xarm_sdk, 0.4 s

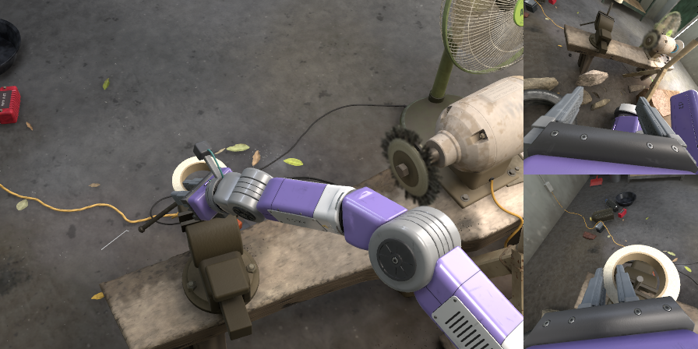R 689 -548 312, 71 -31 -64, -40 -92 0, 23. L 420 65 340, 7 -83 -55, -90 -29 32, 94. Camera 360 107 1325, 16 -58 -80, -97 -26 0
right.set_servo_cartesian([689.1, -547.6, 312.2, 179.9, -50.3, -23.4])
right.set_gripper_position(204)
left.set_servo_cartesian([419.6, 64.5, 339.5, 149.9, -50.1, -47.9])
left.set_gripper_position(850)

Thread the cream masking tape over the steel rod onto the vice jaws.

right.set_servo_cartesian([687.8, -557.1, 251.9, 179.8, -50.3, -23.4])
right.set_gripper_position(4)
